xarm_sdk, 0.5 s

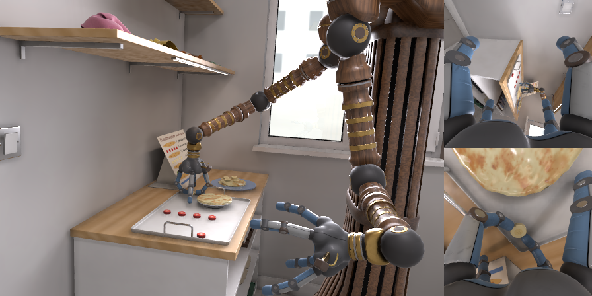R 675 -194 20, 0 0 -100, 98 22 0, 30, tips 0 -25 162, 135 0 167, 0 25 162, -135 0 167. L 239 561 143, 92 -31 -25, 39 62 68, 195, tips 0 110 179, 110 0 179, 0 -110 179, -110 0 179. Base. Camera 213 1417 512, 20 -97 -16, -98 -21 5
right.set_servo_cartesian([674.8, -194.3, 20.4, 179.9, 0.1, 102.6])
right.set_gripper_position(130)
right.move_thumb(0.0, -24.6, 162.2)
right.move_index(134.8, 0.2, 166.7)
right.move_middle(-0.1, 24.8, 162.5)
right.move_ring(-134.9, 0.0, 166.7)
left.set_servo_cartesian([239.2, 560.6, 142.8, 110.5, 43.9, 86.1])
left.set_gripper_position(850)
left.move_thumb(0.0, 109.7, 178.9)
left.move_index(109.7, 0.0, 178.9)
left.move_middle(-0.4, -110.0, 178.8)
left.move_ring(-109.8, 0.0, 178.8)
base.move(0.0, 0.0, 0.0)

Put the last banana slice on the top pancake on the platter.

right.set_servo_cartesian([675.3, -194.2, 64.1, 180.0, 0.1, 102.6])
right.set_gripper_position(120)
right.move_thumb(0.0, -24.0, 161.8)
right.move_index(134.8, 0.2, 165.7)
right.move_middle(0.0, 23.3, 161.8)
right.move_ring(-134.2, 0.0, 167.3)
left.set_servo_cartesian([239.0, 560.6, 142.8, 110.4, 43.9, 86.0])
left.move_middle(0.0, -109.8, 178.8)
base.move(0.1, 0.0, 0.0)
